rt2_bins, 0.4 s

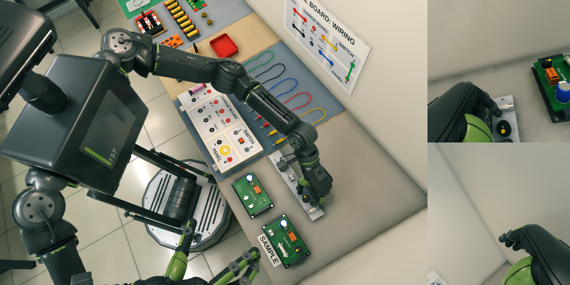R 465 -174 1278, 20 90 -39, 98 -16 13, 96, tips 15 -12 123, 21 106 124, 4 106 125, -13 107 122, -28 104 102. L 607 41 832, -17 -29 -94, -87 50 0, 22, tips 15 -21 125, 15 -72 125, 6 -44 74, -10 -40 66, -21 -39 59. Camera 558 -192 1749, -30 34 -89, 94 29 -20

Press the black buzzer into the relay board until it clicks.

0 128 128 128 128 128 128 0 128 128 128 128 128 128 128 128 128 128 128 128 128 128 128 128 128 125 128 128 128 224 128 123 128 128 133 128 128 128 128 128 128 128 128 128 128
